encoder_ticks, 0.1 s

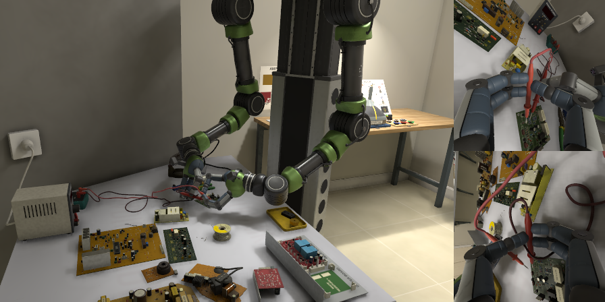R joints 9 -22 94 94 -66 47, 431 -96 42, 62 46 -63, -10 -75 -65, 3, tips 0 -9 127, 12 10 130, -12 10 130. L joints -19 -16 83 112 -60 13, 427 -47 61, 68 -64 -36, -36 -72 59, 1, tips 0 10 129, 12 -9 129, -12 -9 129. Torso joints 649. Base. Camera 1146 644 543, -73 -60 -31, -64 77 2
2147,1794,3119,3118,1299,2579,3,0,-9,127,12,10,130,-12,10,130,1835,1866,2988,3322,1360,2191,1,0,10,129,12,-9,129,-12,-9,129,649,0,0,2048

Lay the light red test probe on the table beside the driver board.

2168,1797,3174,3028,1274,2676,0,0,6,117,12,-3,123,-12,-3,122,1823,1851,3036,3303,1401,2245,0,0,-5,118,12,5,120,-12,5,119,649,0,0,2048
